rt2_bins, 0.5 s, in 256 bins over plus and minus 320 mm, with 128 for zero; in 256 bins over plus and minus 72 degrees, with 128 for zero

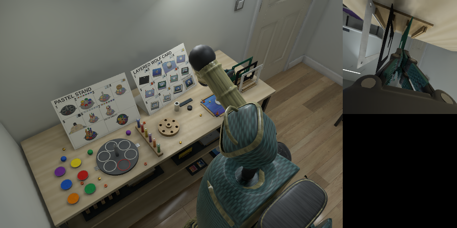R 675 -647 113, -6 -96 -26, 100 -5 -2, 1. Base. Camera -134 490 1257, 51 -41 -76, -62 -79 0

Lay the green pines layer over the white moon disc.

0 130 161 140 128 128 128 254 128 128 128
